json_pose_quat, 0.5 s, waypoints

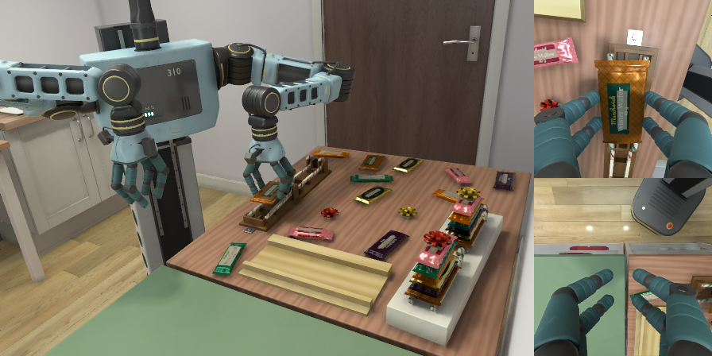R 403 -143 171, 0 0 -100, -51 86 0, 22, tips 18 -19 131, 19 19 131, -19 19 131, -19 -20 131. L 353 163 73, 0 1 -100, -82 -57 -1, 50, tips 18 32 131, 19 -34 131, -19 -34 131, -19 32 131. Base. Camera 1232 -274 544, -82 40 -41, 47 88 -8
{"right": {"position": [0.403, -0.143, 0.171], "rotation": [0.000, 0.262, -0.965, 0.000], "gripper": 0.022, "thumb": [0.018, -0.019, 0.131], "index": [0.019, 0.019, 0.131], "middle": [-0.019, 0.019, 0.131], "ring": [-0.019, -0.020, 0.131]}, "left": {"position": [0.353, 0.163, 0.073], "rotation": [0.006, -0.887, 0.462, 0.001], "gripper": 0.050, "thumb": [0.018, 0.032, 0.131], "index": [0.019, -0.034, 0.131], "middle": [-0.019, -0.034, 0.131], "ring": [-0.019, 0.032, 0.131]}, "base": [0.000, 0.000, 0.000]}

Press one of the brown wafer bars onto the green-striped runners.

{"right": {"rotation": [-0.001, 0.262, -0.965, -0.001]}, "left": {"position": [0.348, 0.153, 0.061], "rotation": [0.000, -0.867, 0.498, 0.000], "gripper": 0.035, "thumb": [0.018, 0.024, 0.129], "index": [0.019, -0.020, 0.128], "middle": [-0.019, -0.020, 0.128], "ring": [-0.019, 0.020, 0.128]}}
